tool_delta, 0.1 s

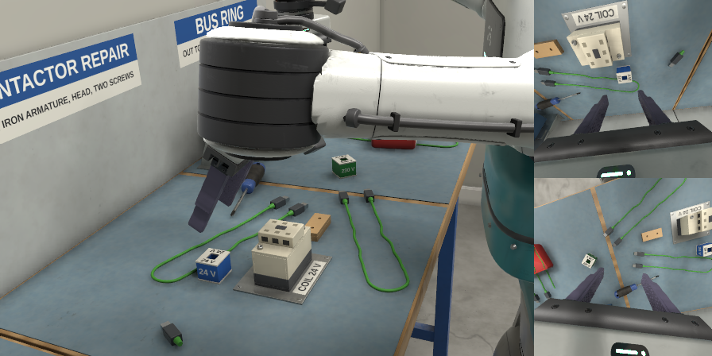R 40 306 997, 1 100 2, -75 2 -66, 88. L -107 364 741, -44 86 25, -44 4 -90, 70. Base. Camera 478, -3 40 92, 100 7 0

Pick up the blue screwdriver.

R464521508500499540460 L480480444512515497500
